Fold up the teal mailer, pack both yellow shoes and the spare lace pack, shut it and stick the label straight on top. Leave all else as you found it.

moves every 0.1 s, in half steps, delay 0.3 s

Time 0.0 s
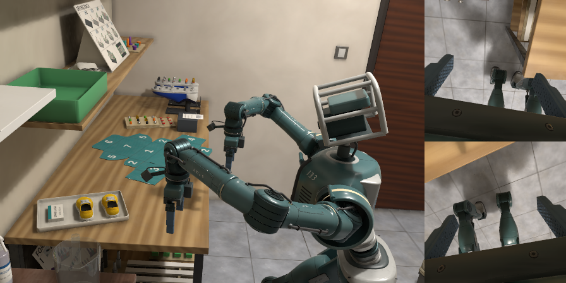C522 R529667596500600501514499599110e569624658 L487668502500600500514500599110e542624452

hold
L502500502
L505500510500502502500
L512500523498506504500e492512503
L519498536498508506500e488522503
L527498544497508508500e486526505
L530494548499510512500e486528505
L532488551501510516500e483532507
L533482547503508518500e483536507
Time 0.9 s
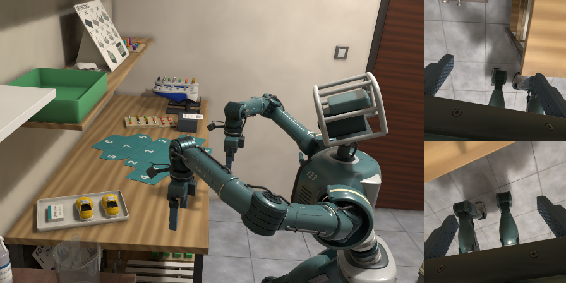C522 R529667596500600501514499599110e569624658 L490667506497600499517501598110e541626452

L531478540504504520500e486538505
L528476532508502523500e490536501
L522476524510500521500e492532501
L517478515509498517500e494526502
L511484511507498511500e496516502
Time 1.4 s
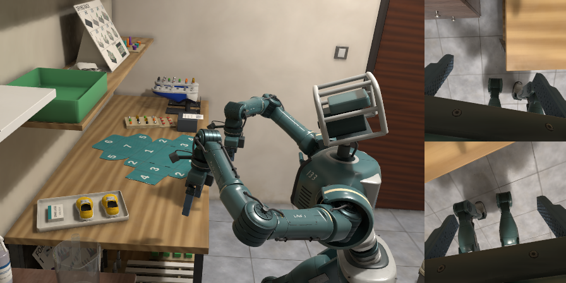C522 R529667596500600501514499599110e569624658 L499663519481598501524504597110e537635454

L506492504504498506500e498510500
hold
L500500500
hold
hold
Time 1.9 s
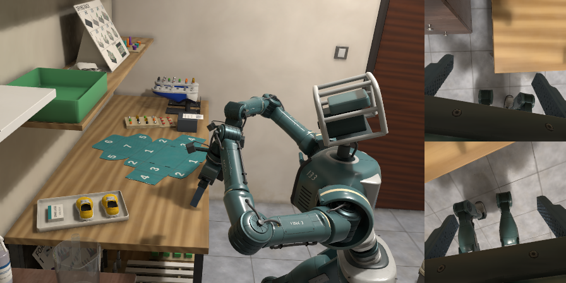C522 R529667596500600501514500599110e569624658 L503658523466594507522500598110e535641454

hold
R502500498498502500500
R505502490492506497500
R507502483484512495500e507502509
R512502475479518492500e513500513
R517498467473524490500e517500515
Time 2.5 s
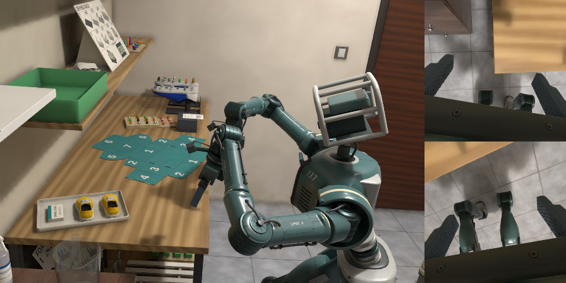C522 R530667595500600499515501599110e569625659 L503658523466594507522500598110e535641455

R519494459465530487500e519504517
R520486451457536483500e522508522
R518476447452544476500e526508524
R514464443448552470500e528510524
R506450444445558464500e532512527
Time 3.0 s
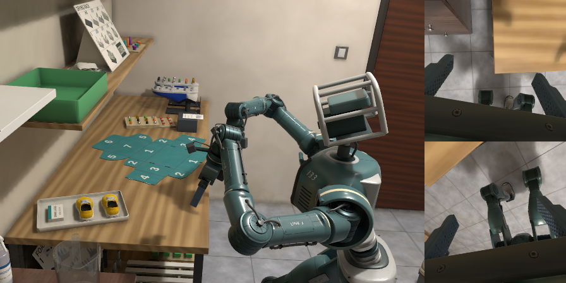C522 R534667586506596472538524589110e572625662 L503658523466594507522500598110e535641454

R498436450439562457500e536514529
R485424459436566449500e540516531
R470414474432568441500e540516527
R454408494429570434500e544518527
R438408517427570430500e546524530
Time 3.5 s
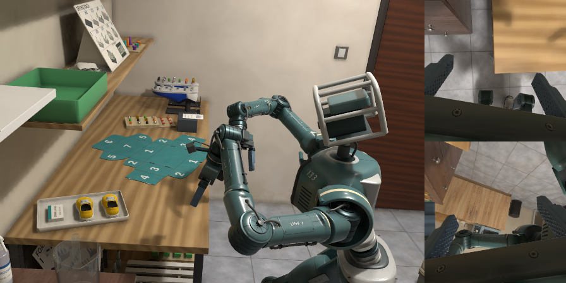C522 R535653571504564424586537536110e581628669 L503658523466594507522500597110e535641454

R429416543423570426500e546524526
R419430566422568422500e546524524
R415448588422564420500e543524519
R417472608420562422500e545524517
R427498619420560424500
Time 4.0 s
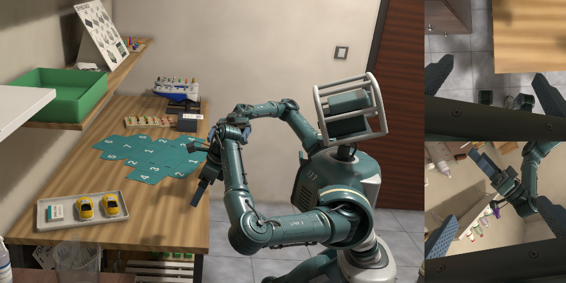C522 R520629576466508406589471465110e593633676 L503658523466594507522500598110e535641454

R438522624421556426500
R452542623425552430500
R467558618431550437500
R484570605436546441500
R497576592442542447500
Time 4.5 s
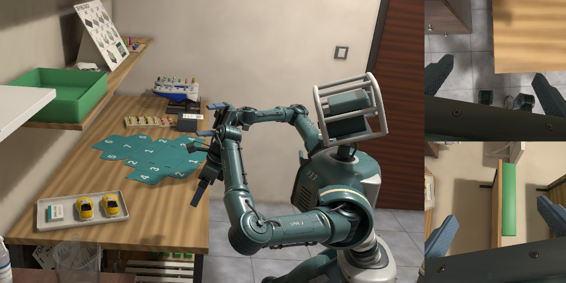C522 R500628607418492443520403485110e605640681 L503658523466594507522500598110e535641454

R506574577447538454500
R511568561455534458500
R514560547465528465500
R515550535472522474500
R514538523481516483500
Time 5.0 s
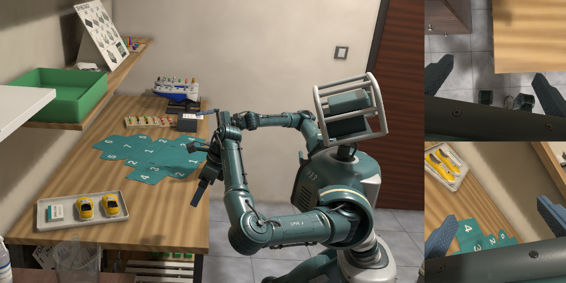C522 R498647633404517479476414544110e614646683 L503658523466594507522500598110e535641454

R509522513489510489500
R504508504
hold
hold
R500500500500500498500
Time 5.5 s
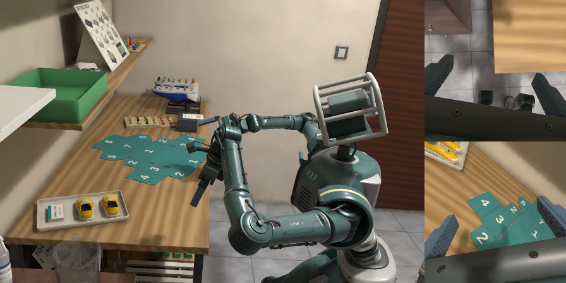C522 R502658641406532490470430565110e618649683 L503658523466594507522500598110e535641454

R498500502498502496500
R496498502492508493500
R496498500485514487500
R498500500477520480500
R500502496472526476500
R505504488466532471500
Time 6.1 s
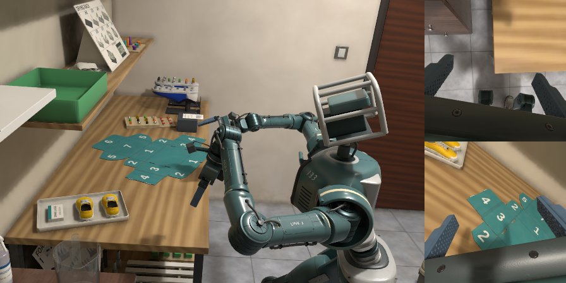C522 R501658641406534492469433568110e617648683 L503658523466594507522500598110e535641455

R512504481465536465500e447474490
R522504472463538463500e441484487
R533508464465540461500e439486485
R541508459467540459500e437486481
R550504456471538460500e437492479
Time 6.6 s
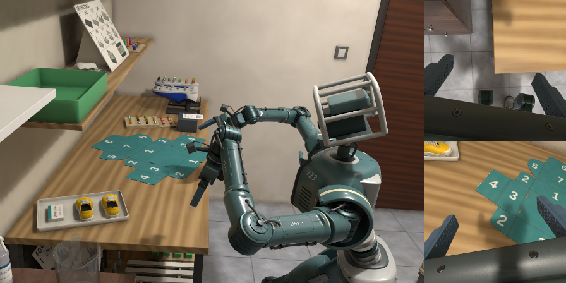C522 R502658638417556502478463590110e606642682 L503658523466594507522500598110e535641455

R555502458477534462500e444494478
R557500464483530465500e451498480
R552496472488524469500e455504481
R544496477492518473500e463504483
R533496484496514480500e473504488
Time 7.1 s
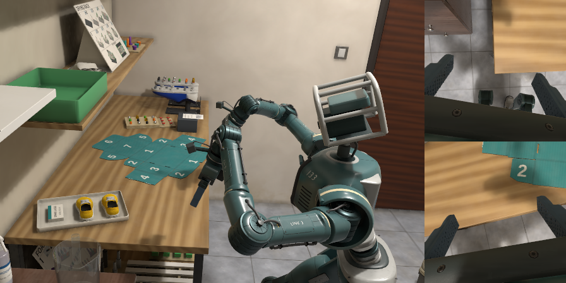C522 R514659627445583507506496600110e590639677 L503658523466594507522500598110e535641454

R521496492499508488500e483504493
R510500497
R502500500500502498500
R500500500
hold
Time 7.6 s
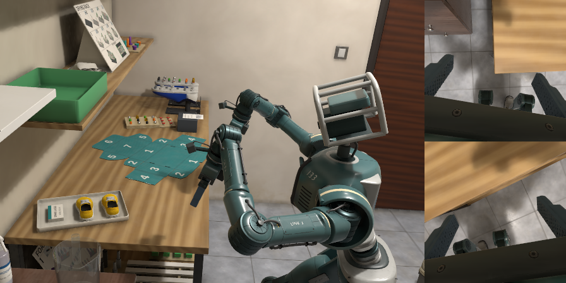C522 R525658621466594507522500598110e581640673 L503658523466594507522500598110e535641455

R500500500500498500460 L500500500500500500460
R500500500500498500460 L500500500500500500460
R500500500500498502460e506494502 L502500502500502498460e504494496
R498500500500500502460e508492503 L502500502502502498460e504492496
R500500500500500500460 L500500500502500500460
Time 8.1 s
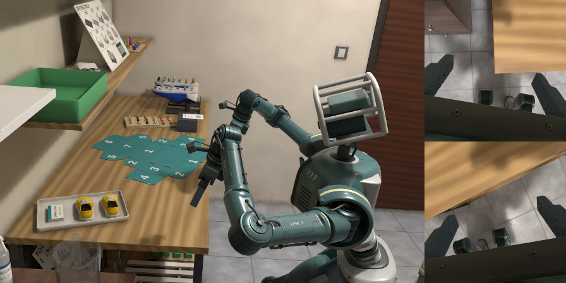C522 R526658621467594508522500597109e581640673 L503658523466594507522500598107e535641454

R500500500500500500460 L498500498500500500460
R500500500500500500460 L500500500500500500460
R500500500500500500460 L500500500500500500460
R500500500500500500460 L500500500500500500460
R500500500500500500460 L500500500500500500460
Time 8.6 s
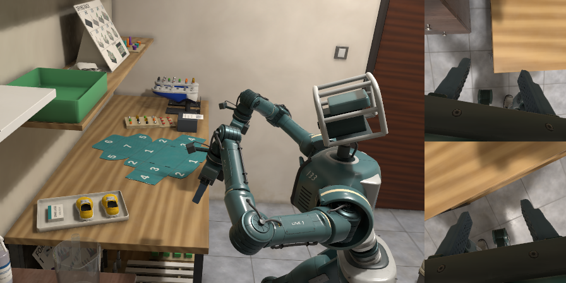C522 R525658621466594507522500598064e582639673 L503658523467594508523499597062e536640454

R500500500500500500463 L500500500500500500464
hold
hold
hold
B501498500
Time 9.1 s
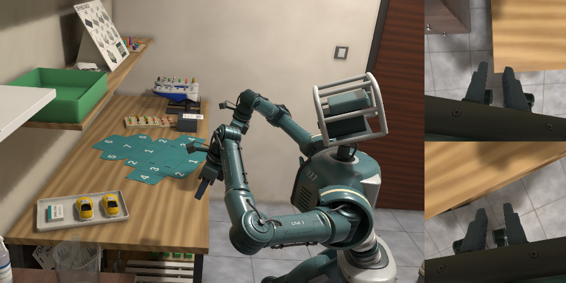C522 R525658621466594507522500598019e582639673 L503658524467594508523499597017e536640454

B502496499
B504492498
B506488497
B508485497
B509482497
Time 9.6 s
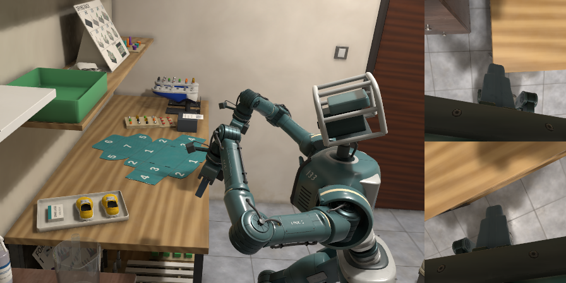C522 R525658622466594507522500598000e582639674 L503658524467594509523499597000e536640455

B510479496
B512476495
B513474494
B514471494
B515469494
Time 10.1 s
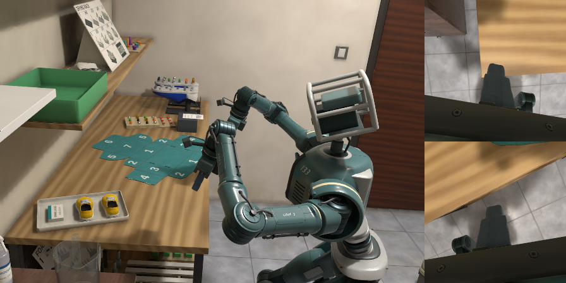C522 R523658632466594508523500597000e580639684 L499658535467594509524499597000e531640465

B517467493
B517466493
B518464493
B518463492
B519462492
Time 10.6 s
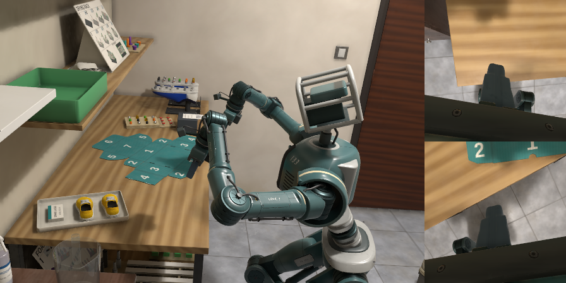C522 R519658652467594509526500597000e578639702 L493658556468594510527499596000e524640485

B519462492
B519462492
B518463492
B518463492
B518464493
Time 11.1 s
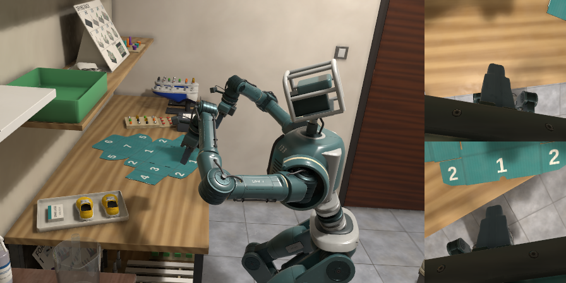C522 R515658678467594510528500596000e575639726 L486658582468594511530499596000e515640510

B518465493
B517466493
B516467493
B515470494
B514472494
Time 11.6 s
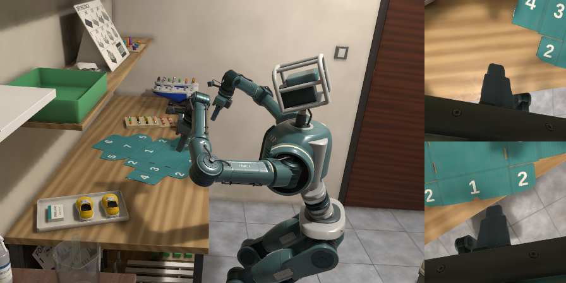C522 R512658702467594511531500595000e573639749 L480658608468594512532499595000e506640535

B513475495
B511477495
B509480496
B508483497
B507487497
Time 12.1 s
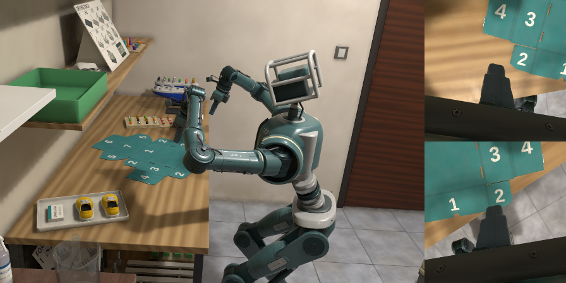C522 R510658723467594511533500594000e572639767 L476658629469594512535499594000e500640555

B505490498
B504493499
hold
hold
hold
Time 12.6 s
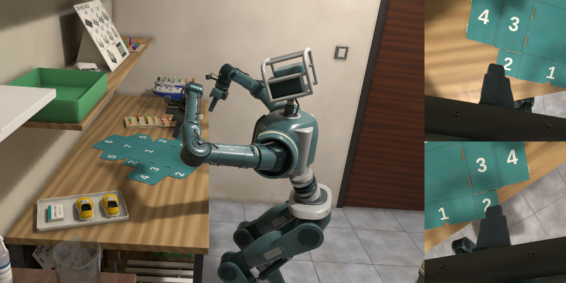C522 R509658733468594512535500594000e572639777 L474658640469594513536499593000e498640566

hold
hold
R496540504 L496540502e505504486
R492580505 L492580501e508516477
R491596507 L490596503
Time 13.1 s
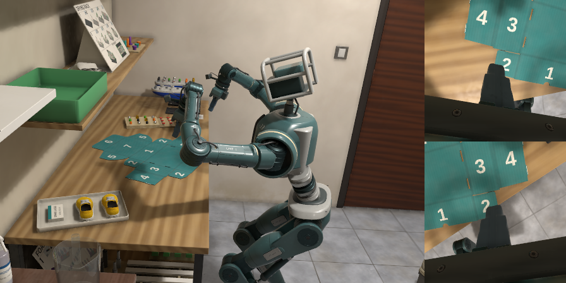C522 R509658734468594512535500594000e572639778 L474658641469594513536499593000e497640567

R491594507 L492594503
R491592507 L492594503
R491592507 L490592501500498500500
R491592507 L490592501
R492588505 L492588503500500502500
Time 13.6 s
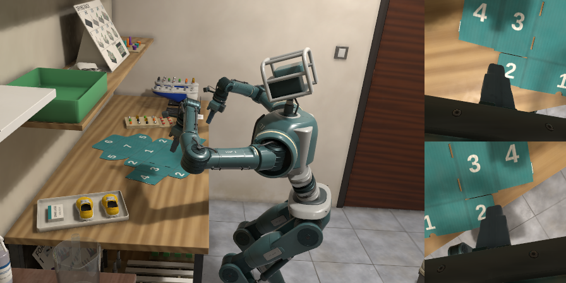C522 R507678736468594512535500594000e575647780 L472678641469594513536500593000e498647563

R494568504e504518500 L496570504
R496548502498502500500 L500548502
R498532500 L500532502
R500524498500500500500 L500524502
R500512498 L500512502
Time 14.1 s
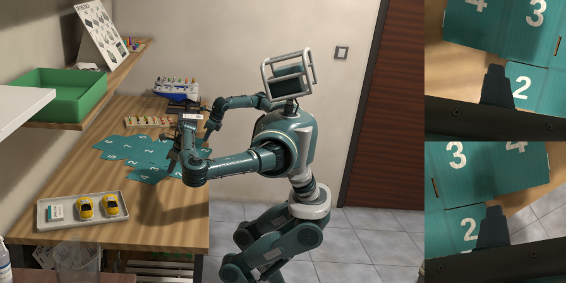C522 R505702737468594512535500594000e578656781 L470702642468594512535500594000e499658562

hold
hold
R500502500
R500504500
R500504500
hold
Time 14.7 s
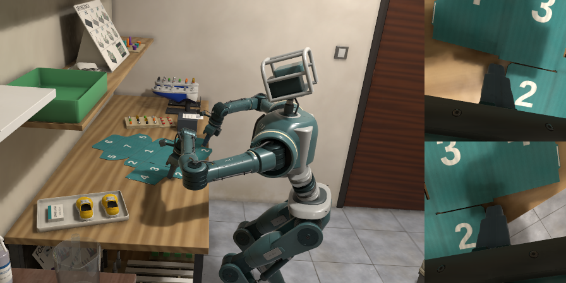C522 R505707737468594512535500594000e578658781 L470707642468594512535500594000e499661562

hold
R496502494 L508502507
R493502487 L513502513
R493502485 L511502515
R495500488 L507500515
R495490488 L505488514
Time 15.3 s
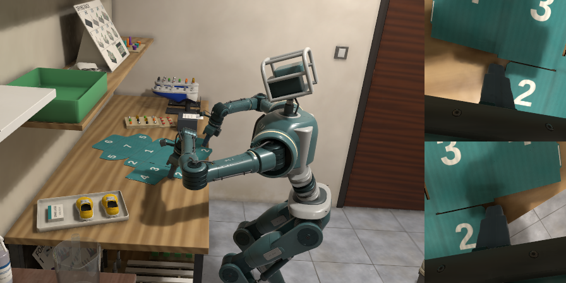C522 R504707736468594512535500594000e577658781 L471707643468594512535500594000e499661562

R495476486 L505476514
R493468481 L507468517
R492466477 L508464521
R490460469 L512460529
R487458463 L515458537
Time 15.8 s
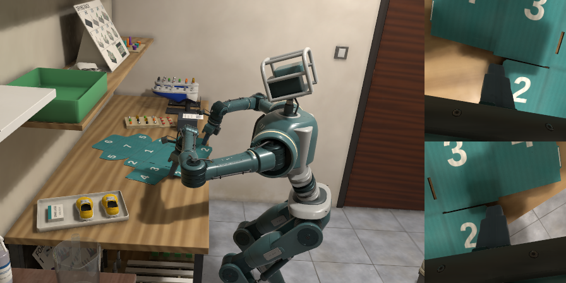C522 R504704735469594514536498593000e575657780 L471704644467594510534502594000e498660564

R484468453 L518468548
R480480446 L520480554
R477500436 L523500564
R475506436e442494467 L521506562
R479516438e444498466 L523516560
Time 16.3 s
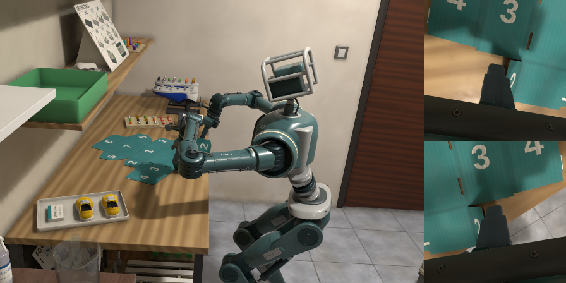C522 R501693727468594513535499594000e568653778 L475693652467594511535501594000e495655571

R480526444e450504466 L522526558
R483536455 L517536545
R486538467 L512538533
R493538481 L508538521
R497534490 L505532510
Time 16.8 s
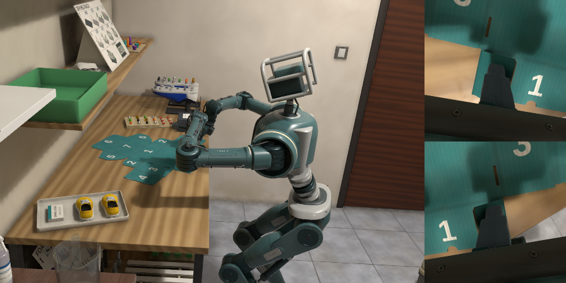C522 R495698711468594512535500594000e552653769 L481697669468594512535500594000e491657587

R498520496 L502518504
hold
hold
R499464510 L492466493e498474494
R494426524 L481426487
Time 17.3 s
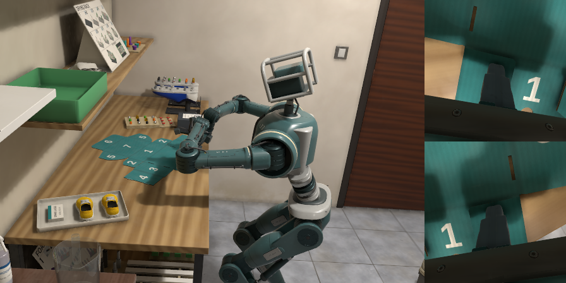C522 R493705707468594512535500594000e548658765 L482704672468594512535500594000e491661592

R481416539 L461416483
R468432552 L441434481
R455460565 L423460480
R450486572 L413486477
R448508578 L410506475
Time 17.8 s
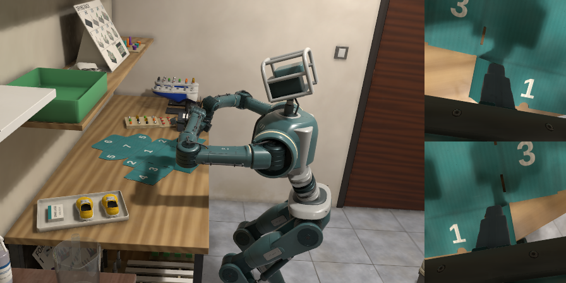C522 R490691713468594512535500594000e550652767 L476690670468594512535500594000e491654590

R448518578 L410518473
R450520578e510506507 L410522473
R450522578e504504502 L410522473
R448524576e496506496 L412524475
R446528572 L411528479
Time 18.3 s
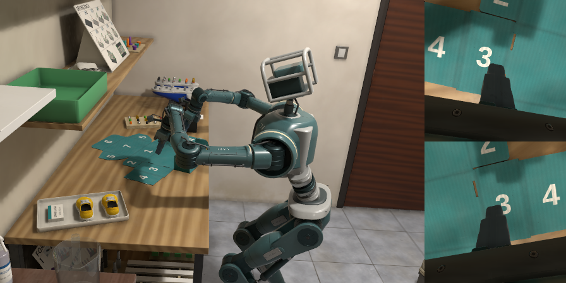C522 R477690734468594512535500594000e554652770 L452689663468594512535500594000e491653586

R441536560 L416538494
R438546543 L425546508e498512552
R452548524 L449548512e498512546
R473542508 L475542510e500510526
R488532499 L491532509e501512514
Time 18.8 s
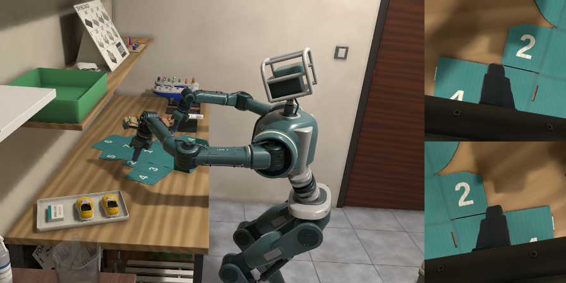C522 R462698754468594512535500594000e552654768 L427698658469594512535500594000e491656591

R496524498 L498522506
R498514496 L502514502
hold
hold
R495504490 L497504510
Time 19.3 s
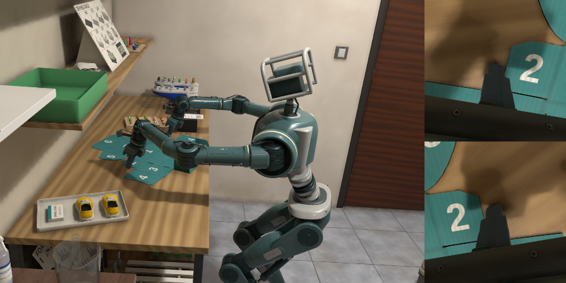C522 R456707756468594512535500594000e547658765 L422707660468594512535500594000e491659599

R491504483498502498500 L495502516500502498500
R489502481 L496502520
R491500481 L499500516
R493490483 L503490512
R495476484 L505476514
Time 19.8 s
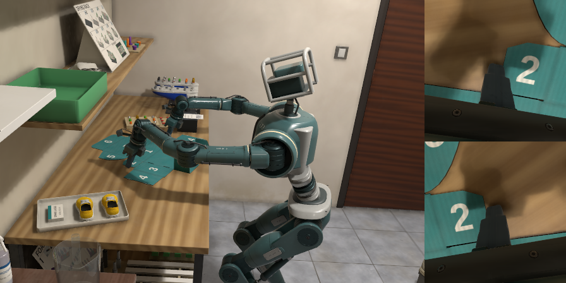C522 R456707755469594513536499593000e546658763 L421707662468594512536500593000e491659601

R495466482 L509466519
R492464475 L510464523
R488460469 L512460531
R487456461 L515458539
R484464451 L520464550
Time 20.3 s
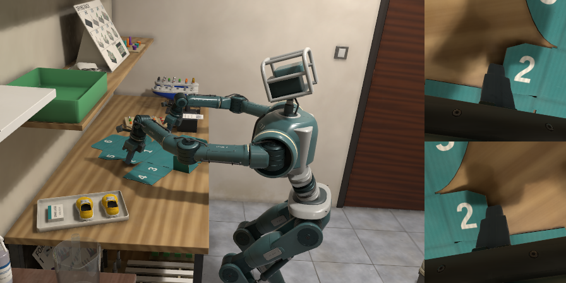C522 R455702754469594514537498593000e545657762 L421702663468594511535501593000e491657603

R480480442 L522480556
R477500434e471492466 L525500564
R475508438e473496464 L523508562
R477514438e471502462 L525516562
R478526442 L522526558
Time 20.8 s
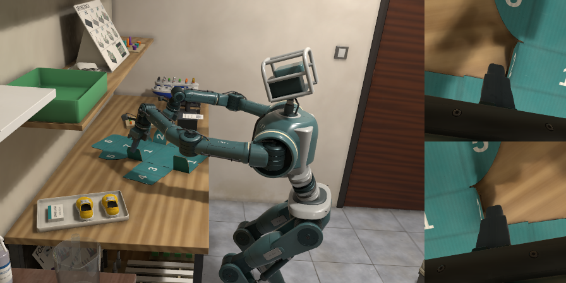C522 R451693742469594513536500593000e540652757 L425693674468594512536500593000e492652610

R481536454 L517534545
R488542467 L514540533
R494538479 L509540519
R497532488 L503534510
R498518496 L502518504
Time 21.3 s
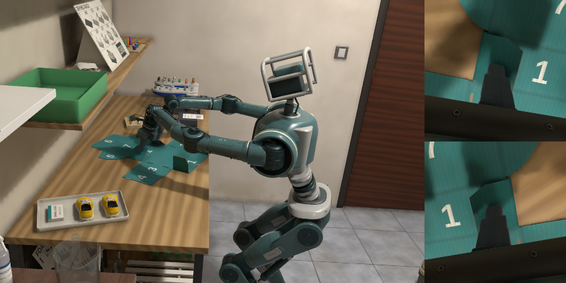C522 R445700728468594512536500593000e533654747 L431699688468594512536500593000e495654622

hold
hold
R502474506 L515464491500500502540
R501444512 L533428484502500504540e478468442
R499428518 L557432484503500508540e479470430
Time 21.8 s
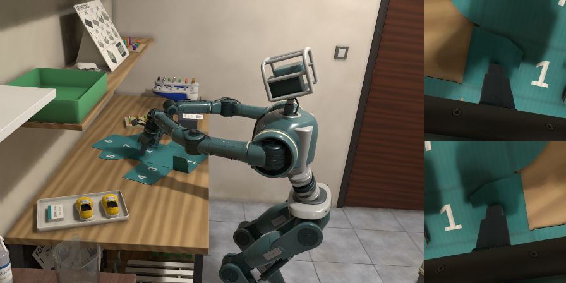C522 R444705726468594512536500593000e532657745 L432705690468594512536500593000e496657625

R494434522 L581460490503500510540
R484446529500500502500 L593478495503500510540
R471454536502500504500 L598482500505500512540
R461476543504500506500 L597500513505500512540
R454504547503500508500 L592524529505500512540e501510510
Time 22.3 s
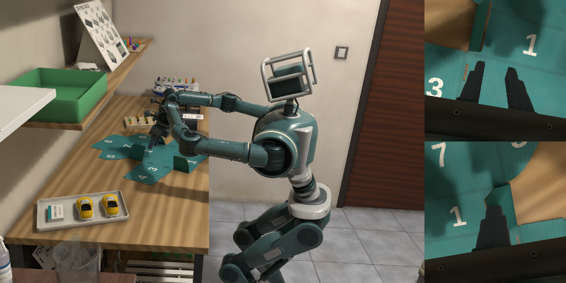C522 R443690730468594512536500593000e532651746 L447692688461591515536500593034e492652611

R461526539503500508500 L585540543505500512540
R474538524 L577546546505500512539
R487544511 L559548537503500510500
R498548504 L536546523
R502546500500500502500 L519544512502500502500
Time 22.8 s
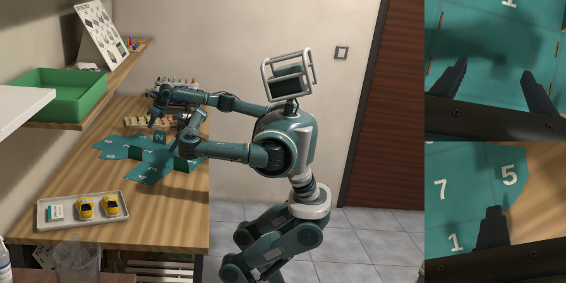C522 R434689741463592514536500593000e528649739 L472696695450584519536500593079e491655608

R502544498e507516515 L506538504
R502530498 L500524500
hold
R498506502
hold
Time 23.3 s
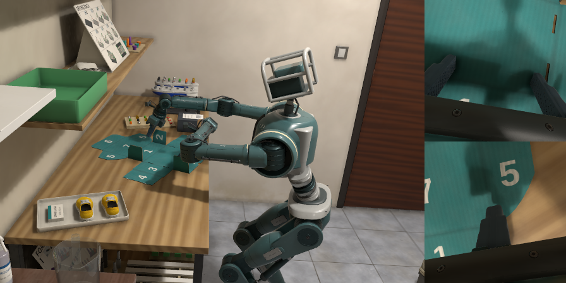C522 R433701741462591515536500593000e529654739 L479706699445581521536500593105e493661615

hold
R506498498
R516494495500502498500
R518490495
R519490493
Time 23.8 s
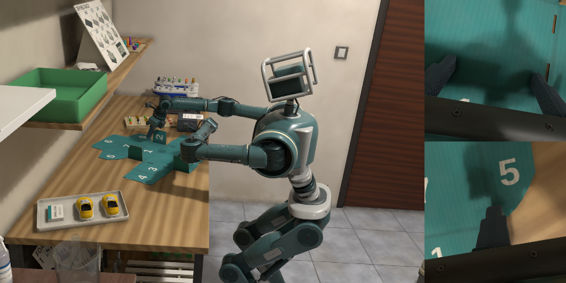C522 R433702741462591514536500593000e529655740 L479706699445581521536500593105e493661615

R519488493
R519486493498500496500
R517484491498500494500
R517482491
R519478491498500496500
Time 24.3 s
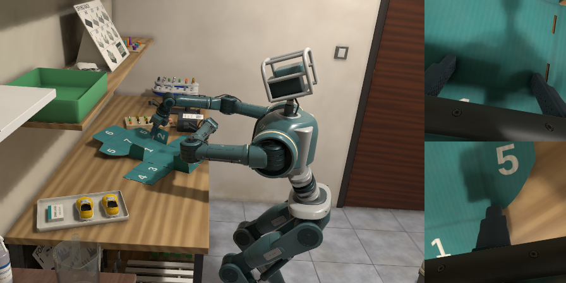C522 R438698740462591515537500593000e532654745 L480706699445581521536500593105e493661614

R525476490496500494500
R531474486497500492500 L496520500
R537478485497500490500
R541486483497500490500
R544490481497500490500
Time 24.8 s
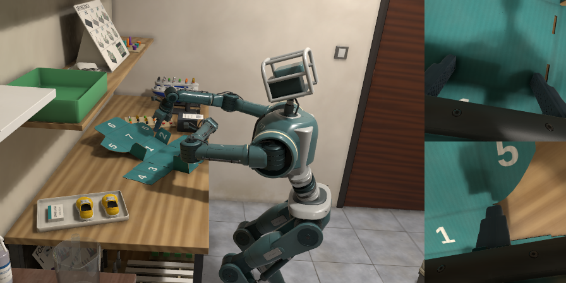C522 R443691738465593514537500593000e534651748 L480706699445581521537500593105e493661614

R546496481495500488500
R545502483495500488500
R545510483497500490500
R545516483497500490500e518500521
R537526485497500490500
